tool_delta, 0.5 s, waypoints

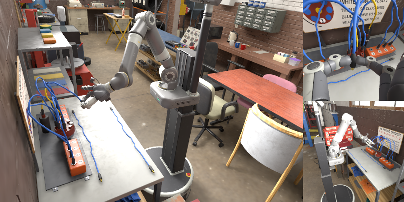R -351 630 1015, -84 54 -10, -14 -3 99, 8, tips 0 -17 156, 30 125 157, 0 14 159, -30 126 155. Base. Camera 904, 4 50 87, 100 -7 0

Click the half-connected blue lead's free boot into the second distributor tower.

R461509603531539489492t500513494i500502499m500478486r500500500 B500500500
